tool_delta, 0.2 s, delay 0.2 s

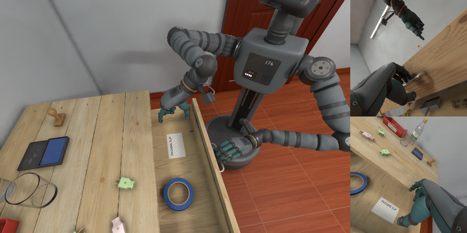R -21 460 359, 1 100 0, -99 1 -16, 56, tips 15 -1 124, 15 95 126, 6 44 74, -9 40 66, -21 39 59. L 155 619 285, -76 56 -34, 51 83 23, 35, tips 15 -22 125, 22 -72 125, 4 -72 125, -12 -73 122, -28 -74 109. Camera 668, -3 78 62, 100 3 0

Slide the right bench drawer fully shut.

R501498499500500500501t500500500i500501500m500500500r500500500l500500499 L506485521500500500500t500500500i500500500m500500500r500499500l500500500
